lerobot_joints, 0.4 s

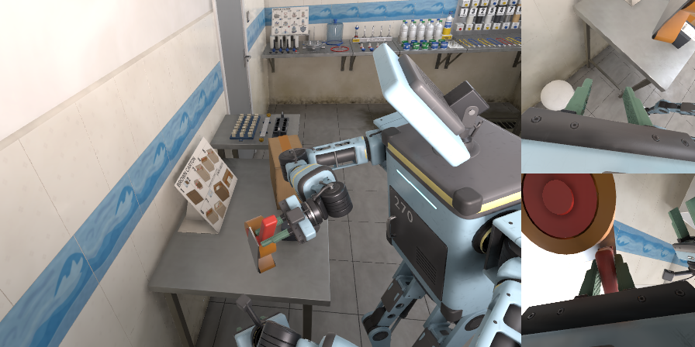R joints 88 17 -76 119 10 -98 48, 515 -7 439, 95 8 -30, -22 86 -46, 22. L joints 89 39 -78 78 112 -60 133, 582 137 298, 15 -68 -72, -97 -23 1, 51. Torso joints 505. Base. Camera 609 596 1044, -14 -82 -56, -98 21 -7
{"right_j1.pos": 88.5, "right_j2.pos": 17.3, "right_j3.pos": -75.7, "right_j4.pos": 118.9, "right_j5.pos": 10.3, "right_j6.pos": -98.4, "right_j7.pos": 48.4, "right_grip.pos": 20, "left_j1.pos": 89.5, "left_j2.pos": 39.4, "left_j3.pos": -78.3, "left_j4.pos": 77.8, "left_j5.pos": 111.7, "left_j6.pos": -59.9, "left_j7.pos": 132.8, "left_grip.pos": 46, "t1.pos": 504.6, "forward.pos": 0.0, "left.pos": 0.0, "turn_left.pos": 0.0}

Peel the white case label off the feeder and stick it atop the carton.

{"right_j1.pos": 75.4, "right_j2.pos": 32.4, "right_j3.pos": -63.2, "right_j4.pos": 127.0, "right_j5.pos": 19.8, "right_j6.pos": -91.4, "right_j7.pos": 62.8, "right_grip.pos": 0, "left_j1.pos": 89.5, "left_j2.pos": 39.3, "left_j3.pos": -78.3, "left_j4.pos": 77.8, "left_j5.pos": 111.6, "left_j6.pos": -59.9, "left_j7.pos": 132.9, "left_grip.pos": 46, "t1.pos": 504.7, "forward.pos": 0.0, "left.pos": -0.2, "turn_left.pos": 0.0}
